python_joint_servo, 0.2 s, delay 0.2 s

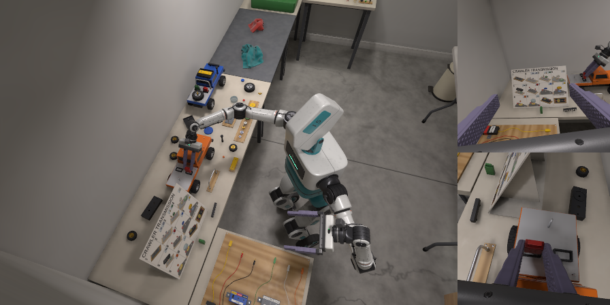R joints 86 42 -76 54 -75 70 -44, 686 -272 973, 37 47 -80, 79 -62 1, 33. L joints 13 76 59 117 -68 87 6, 364 366 1307, 82 -48 -30, -50 -86 1, 128. Torso joints 330. Base. Camera 634 659 2441, -12 -54 -84, -95 32 -7
right.servo_j([1.504, 0.729, -1.323, 0.946, -1.305, 1.214, -0.760])
right.gripper.move(0.033)
left.servo_j([0.235, 1.324, 1.033, 2.037, -1.191, 1.524, 0.103])
left.gripper.move(0.128)
torso.move(0.330)
base.move(0.000, 0.000, 0.000)

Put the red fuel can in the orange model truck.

right.servo_j([1.501, 0.726, -1.322, 0.939, -1.302, 1.217, -0.772])
right.gripper.move(0.029)
